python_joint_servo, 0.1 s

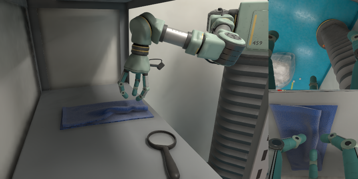R joints 75 -13 71 91 66 120 52, 523 -440 1023, 8 -12 -99, 97 25 5, 34, tips 0 -25 146, 22 13 146, -21 13 147. L joints 112 36 -96 116 -106 108 -45, 418 142 1151, 0 0 -100, 0 -100 0, 142, tips 0 82 147, 71 -41 147, -71 -41 147. Torso joints 449. Camera 1093 -154 1275, -84 -42 -34, -44 90 0
right.servo_j([1.315, -0.232, 1.235, 1.591, 1.158, 2.097, 0.908])
right.gripper.move(0.034)
right.move_thumb(0.000, -0.025, 0.146)
right.move_index(0.022, 0.013, 0.146)
right.move_middle(-0.021, 0.013, 0.147)
left.servo_j([1.947, 0.636, -1.669, 2.033, -1.848, 1.883, -0.791])
left.gripper.move(0.142)
left.move_thumb(0.000, 0.082, 0.147)
left.move_index(0.071, -0.041, 0.147)
left.move_middle(-0.071, -0.041, 0.147)
torso.move(0.449)

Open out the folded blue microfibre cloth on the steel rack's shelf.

right.servo_j([1.324, -0.312, 1.270, 1.655, 1.027, 2.096, 0.796])
right.gripper.move(0.035)
right.move_index(0.023, 0.013, 0.146)
right.move_middle(-0.022, 0.013, 0.147)
